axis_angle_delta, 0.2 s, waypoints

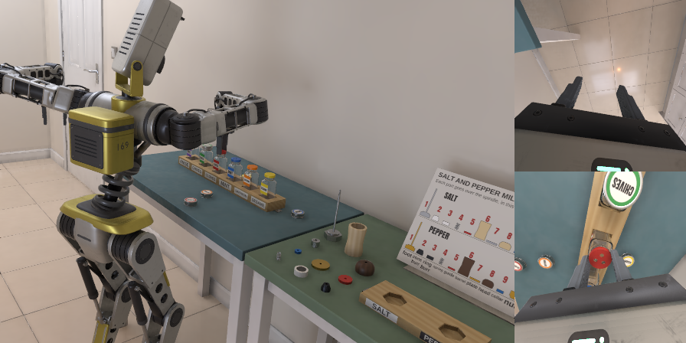R 507 -48 130, 0 -1 -100, 99 17 0, 38. L 215 593 163, 0 0 -100, -74 67 0, 63. Base. Camera -984 -1035 644, 83 45 -32, 50 -86 10

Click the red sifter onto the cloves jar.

right position: -0.1 0.3 -0.1; rotation: 0.98 0.02 0.22 0.7; gripper: 2.8
left position: 0.0 0.0 0.0
